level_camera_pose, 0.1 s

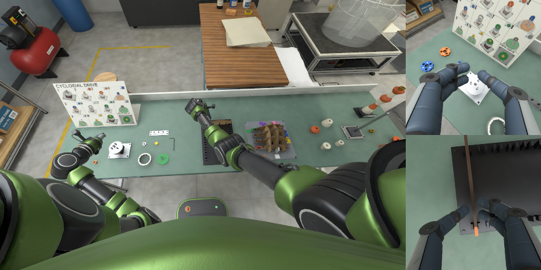R 48 847 564, 44 90 -4, 2 -6 -100, 13, tips 0 -15 146, 12 14 146, -12 15 146. L -530 665 328, -47 64 60, 78 0 62, 13, tips 0 15 145, 12 -14 146, -12 -14 146. Base. Camera 921, 0 89 46, 100 0 0
R512712391544590496502494400013t500500500i500500500m500500500 L368666332453564560578500562013t500500500i500500500m500500500 B500500500

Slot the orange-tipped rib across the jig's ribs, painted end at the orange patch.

R512717391544590496503494400004t500504500i500497500m500496500
